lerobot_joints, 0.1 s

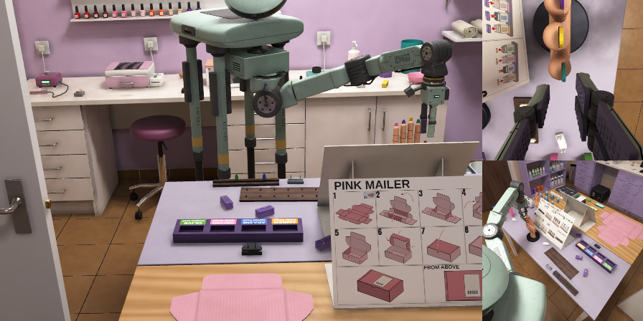R joints -49 110 82 54 78 108 114, 815 215 219, 0 0 -100, -84 54 0, 28. Torso joints 600. Base. Camera 1973 -1147 830, -80 47 -38, 52 86 -4
{"j1.pos": -49.0, "j2.pos": 110.0, "j3.pos": 81.7, "j4.pos": 54.2, "j5.pos": 78.3, "j6.pos": 108.1, "j7.pos": 114.2, "grip.pos": 23, "t1.pos": 600.0, "forward.pos": 0.0, "left.pos": 0.0, "turn_left.pos": 0.0}

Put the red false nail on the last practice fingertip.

{"j1.pos": -46.6, "j2.pos": 113.4, "j3.pos": 81.1, "j4.pos": 48.8, "j5.pos": 77.5, "j6.pos": 111.6, "j7.pos": 116.3, "grip.pos": 56, "t1.pos": 600.0, "forward.pos": 0.1, "left.pos": 0.2, "turn_left.pos": 0.0}
